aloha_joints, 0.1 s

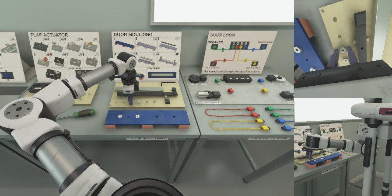R joints -60 98 90 101 82 90 50, 742 87 19, -1 0 -100, 100 0 -1, 28. Torso joints 587. Base. Head 0 44. Camera 252 0 508, 72 0 -69, 0 -100 0
[-1.055, 1.711, 1.562, 1.756, 1.424, 1.563, 0.866, 0.25, 0.587, 0.000, 0.000, 0.000, 0.005, 0.768]

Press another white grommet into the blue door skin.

[-1.055, 1.710, 1.564, 1.756, 1.425, 1.562, 0.866, 0.25, 0.587, 0.000, 0.000, 0.000, 0.004, 0.768]
